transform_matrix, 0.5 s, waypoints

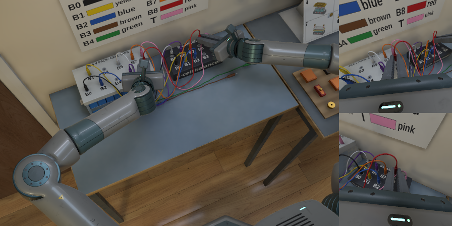R 831 -202 103, 81 30 -50, 35 -94 0, 9. L 777 52 164, 81 -29 -50, -34 -94 0, 9. Base. Camera 120 213 1101, 42 -16 -89, -40 -92 -3
right matrix: 0.469 0.346 0.813 0.831 0.174 -0.938 0.298 -0.202 0.866 0.002 -0.501 0.103; gripper: 0.009
left matrix: 0.472 -0.340 0.813 0.777 -0.171 -0.940 -0.294 0.052 0.865 -0.001 -0.502 0.164; gripper: 0.009
base: 0.000 0.000 0.000

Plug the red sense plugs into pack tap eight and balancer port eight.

right matrix: 0.470 0.346 0.812 0.832 0.176 -0.938 0.298 -0.202 0.865 0.003 -0.502 0.096; gripper: 0.000
left matrix: 0.474 -0.340 0.812 0.777 -0.172 -0.940 -0.293 0.052 0.864 0.000 -0.504 0.157; gripper: 0.000
